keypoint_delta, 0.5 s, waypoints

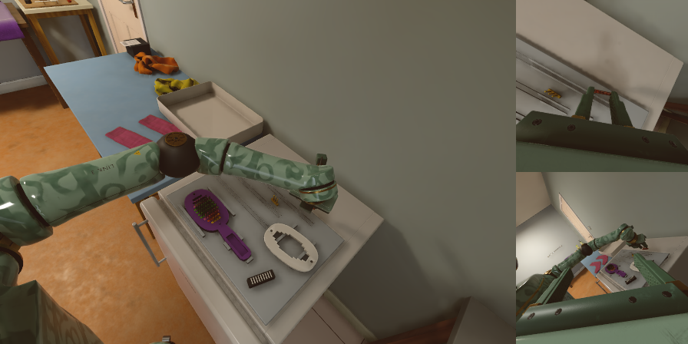R 149 278 -77, -25 5 97, 90 39 21, 110. L 207 546 395, 24 88 40, 86 0 -51, 29. Camera 613, 7 74 67, 100 -10 0

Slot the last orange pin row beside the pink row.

R500500501500500500500500500 L379490533518500442566500466
